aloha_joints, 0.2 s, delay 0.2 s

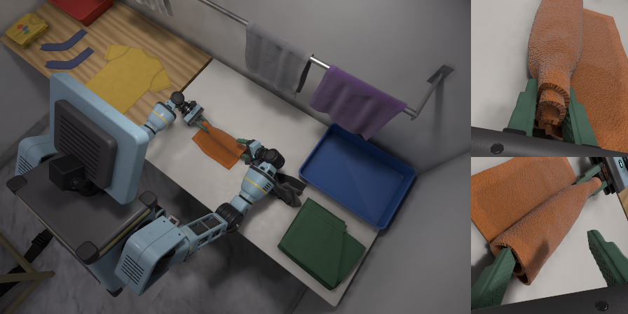R joints 62 15 -8 61 73 -97 26, 584 -169 82, -2 83 -56, 31 54 78, 78. L joints 62 -5 10 47 52 -92 85, 590 60 20, 0 -89 -46, -100 0 0, 24. Torso joints 447. Base. Camera 213 -483 1267, 25 25 -94, 61 -79 -5
[1.078, -0.085, 0.178, 0.815, 0.912, -1.597, 1.475, 0.21, 1.080, 0.257, -0.148, 1.060, 1.281, -1.690, 0.457, 0.71, 0.447, 0.000, 0.000, 0.000]

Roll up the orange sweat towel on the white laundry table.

[1.079, -0.085, 0.178, 0.813, 0.911, -1.597, 1.476, 0.17, 1.070, 0.204, -0.088, 1.024, 1.260, -1.694, 1.070, 0.78, 0.447, 0.000, 0.000, 0.000]
